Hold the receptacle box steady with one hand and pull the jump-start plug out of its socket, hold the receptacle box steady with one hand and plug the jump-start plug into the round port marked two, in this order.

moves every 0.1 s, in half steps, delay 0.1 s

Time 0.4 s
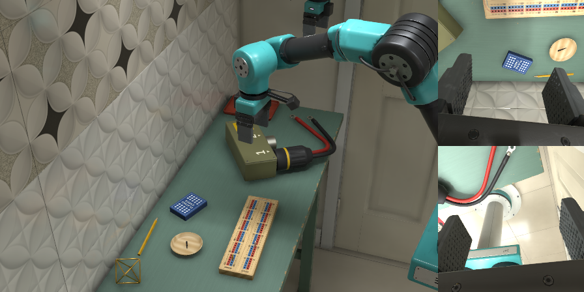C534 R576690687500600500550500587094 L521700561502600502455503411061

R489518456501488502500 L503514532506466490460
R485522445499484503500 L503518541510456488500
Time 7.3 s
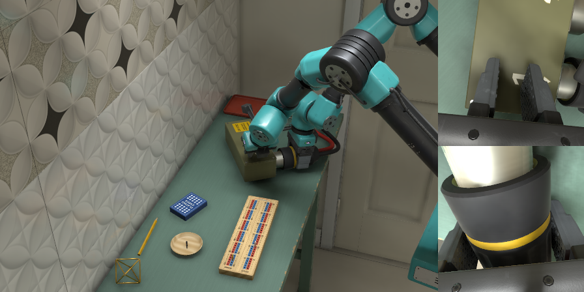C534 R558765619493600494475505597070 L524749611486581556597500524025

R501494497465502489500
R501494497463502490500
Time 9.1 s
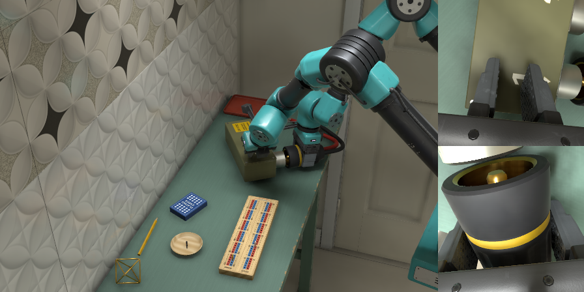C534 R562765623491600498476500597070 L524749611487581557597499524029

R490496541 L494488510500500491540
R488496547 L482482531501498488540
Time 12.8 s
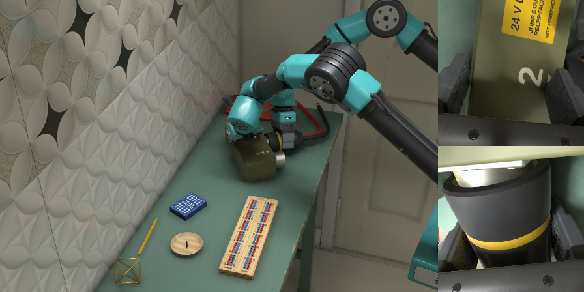C534 R549765639500593464477534591070 L517751632502580560595480524080

R478498500536502513500
R476498501536500513500 L516526505
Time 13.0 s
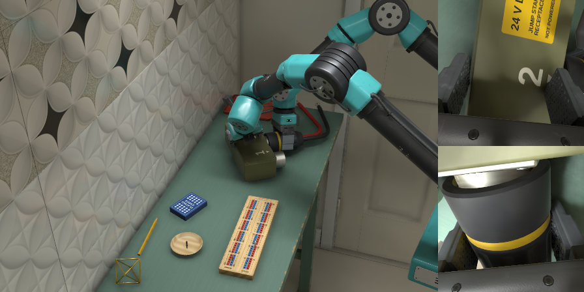C534 R548765640496598481476518596070 L517751632501580560595480524080

R476498501538500512500
R478496500536500513500 L516526505498502501500
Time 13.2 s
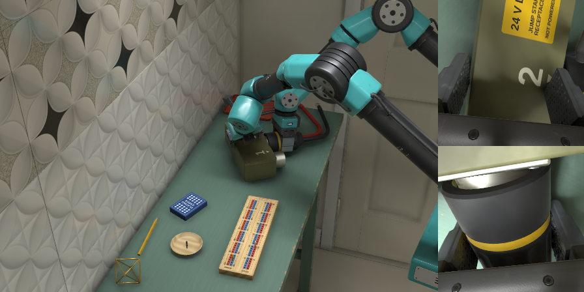C534 R548765640493599491476507597070 L517751632501580560595480524080

R478496500534500514500
R478496500533500512500
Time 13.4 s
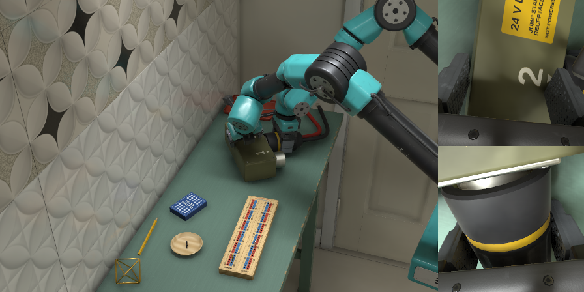C534 R547765641490599505477493597070 L517751632501580560595480524080

R478496500533498512500
R479496498518498509500
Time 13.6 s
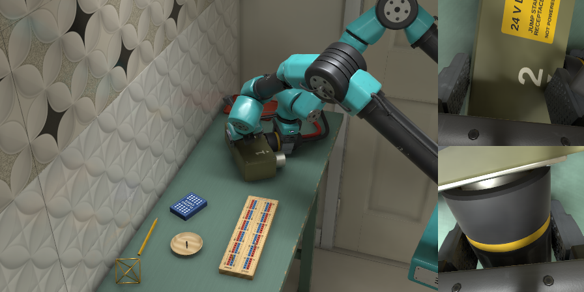C534 R547765641487598516477481596070 L517751632501580560595480524080

R478496493492498502500
R478496491474498498500
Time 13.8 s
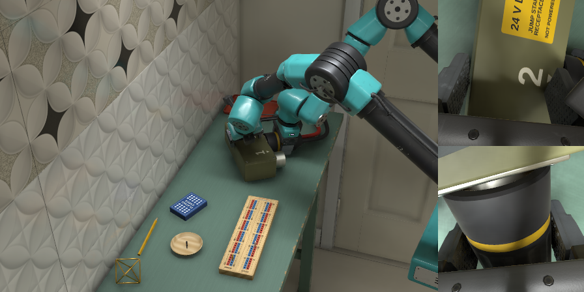C534 R547765641486597518477479595070 L517751632501580560595480524080

R478496491466498495500
R478496491466498495500
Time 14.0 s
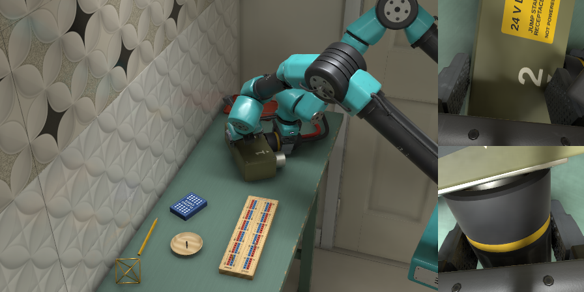C534 R547765641490599505476492597070 L517751632501580560595480524080

R478496491464500496500
R477496489463502494500
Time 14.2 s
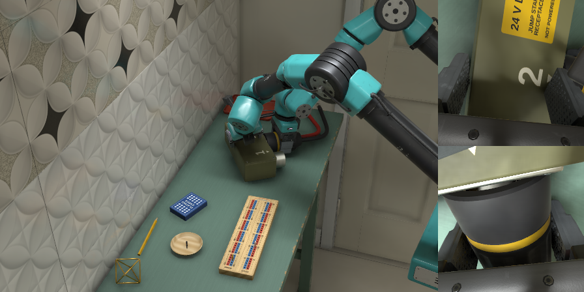C534 R547765640492600496475502597070 L517751632501580560595480524080

R477496489461502495500
R477496489459502494500
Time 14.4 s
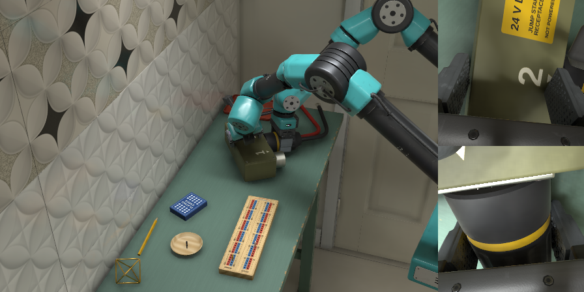C534 R546765640496599484475515596070 L517751632501580560595481524081

R477496489457502495500
R477496489467502497500
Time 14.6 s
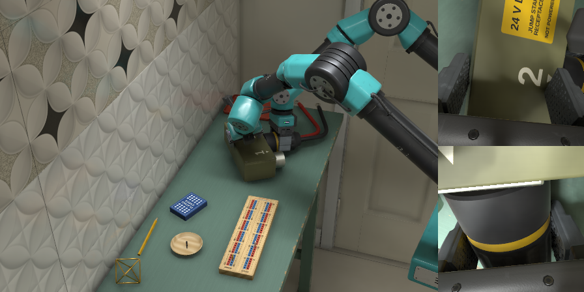C534 R546765639499595469476529592069 L517751632501580560595481524081

R477498494495504503500
R476498497520504508500
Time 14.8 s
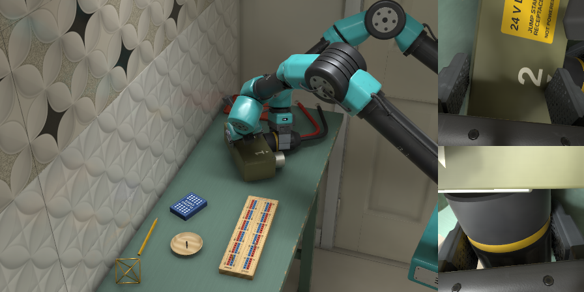C534 R546765639500593463476536590070 L517751632501580560595481524081

R478500500536504513500
R478500500540504513500
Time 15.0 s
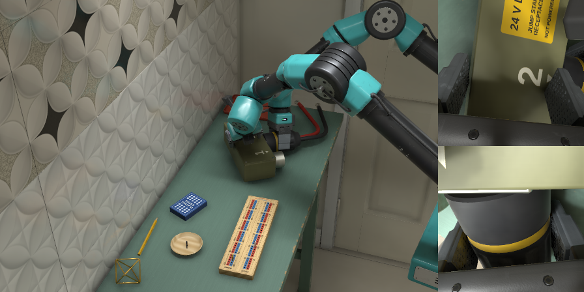C534 R546765639498596473475525594069 L517751632501580560595481524081

R479498502541504515500
R479498499536504513500
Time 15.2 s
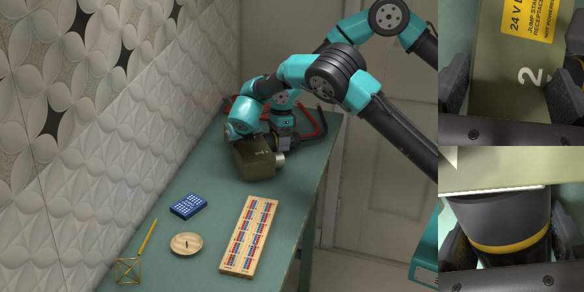C534 R545765639495599484475514596070 L517751632501580560595481524081

R480498497522502509500
R482496496
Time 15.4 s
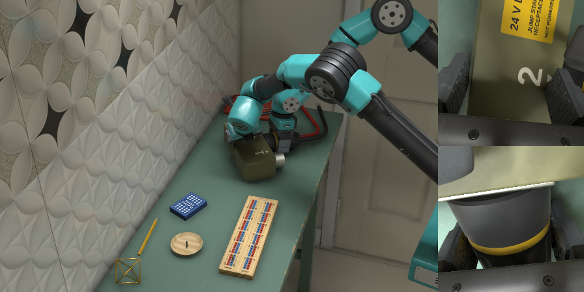C534 R545765640491599495475502597069 L517751632500580560595481524081

hold
hold
